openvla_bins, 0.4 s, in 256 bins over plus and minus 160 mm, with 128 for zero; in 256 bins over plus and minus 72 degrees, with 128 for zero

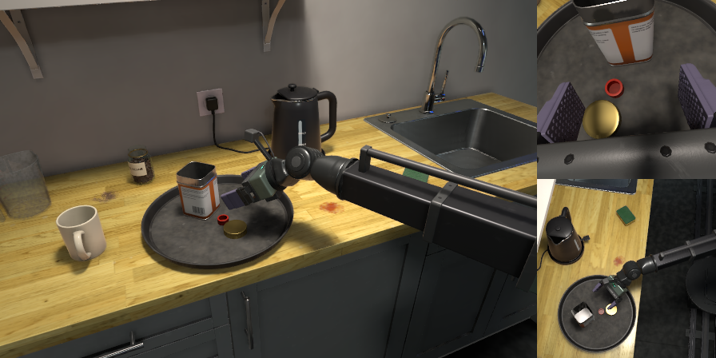R -67 23 869, -78 30 55, 37 -48 79, 94. Base. Camera 552, -3 -86 -51

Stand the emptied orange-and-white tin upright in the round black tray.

147 128 119 130 127 130 255 128 128 128
